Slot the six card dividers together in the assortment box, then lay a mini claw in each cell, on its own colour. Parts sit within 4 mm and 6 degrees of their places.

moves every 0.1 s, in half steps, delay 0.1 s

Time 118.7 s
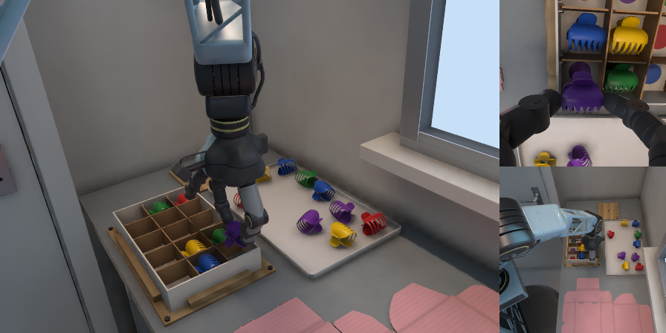C528 R487609406496600506447493585044t500466676i530620661m500533678r470618663e487460319

R503500501503502505500
R504510500503502505500
R501520502503500505500
R500528500
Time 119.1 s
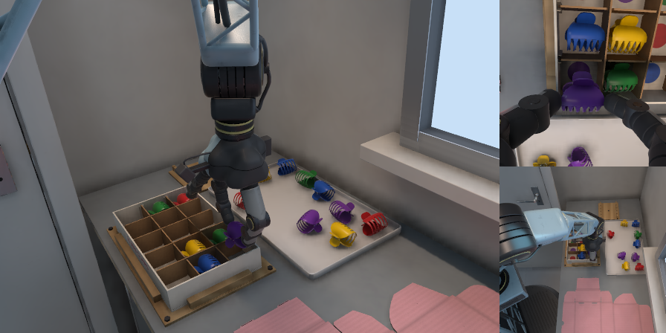C528 R488611406493600507448490585044t500466676i530620661m500533678r470618663e489461318

R502526499501500502500
R500516500
R498506501
hold
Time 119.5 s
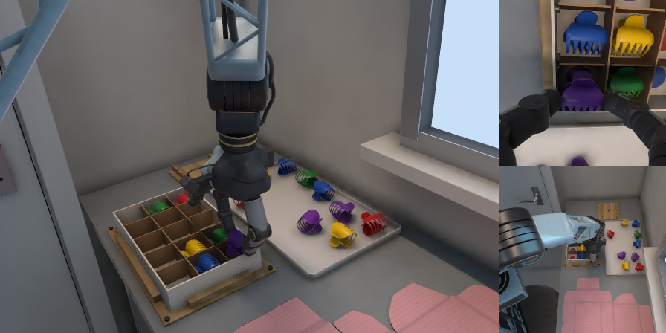C528 R488615406492599508448489585044t500466675i530620661m500533678r470618663e493464319

hold
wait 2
R500498500r500503498
Rt500501500m500499500r500501499
R500498500t500499500m500501500r500499500
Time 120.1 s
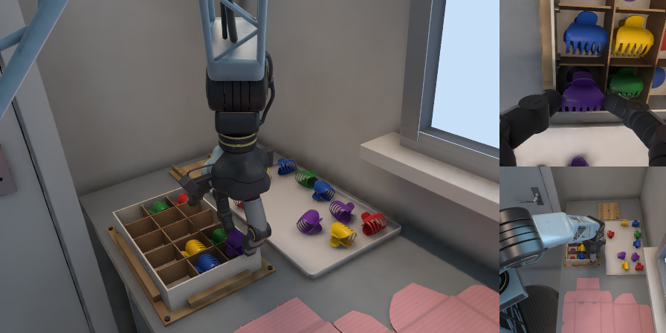C528 R488615406492599508448489585044t500466675i530620661m500533678r470619662e492464319

Rr500499501
Rt500498500m500502500
R500498500t500498500
R501490502t500495500i500501499m500504500r500501499
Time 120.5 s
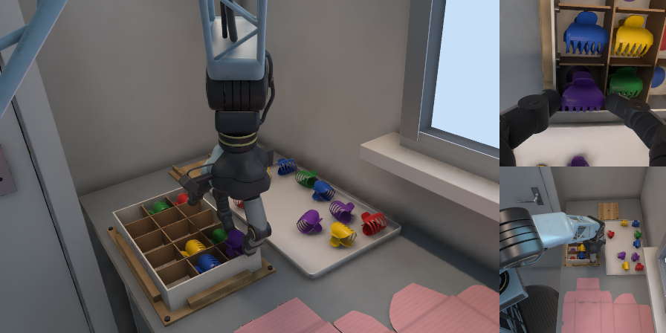C528 R488615406492599508448489585046t500465676i530620661m500534678r470619662e492464319

R506482504501502497500t500492500i500503498m500507500r500503497
R530480519503504492500t500490500i500504497m500510500r500505496
R556484536504508485500t500491501r500505496
R584492556506512477500i500501499e480496541
